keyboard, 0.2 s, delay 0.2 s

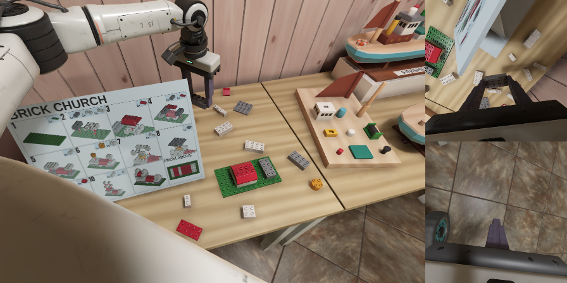R 385 972 -252, 32 94 6, 85 -26 -45, 0. L -43 428 513, 2 100 8, -85 -2 52, 62. Base. Head 25 52. Camera 1305, 0 79 62, 100 0 0

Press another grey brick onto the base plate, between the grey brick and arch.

L> d37 f7 s32 e8 x10
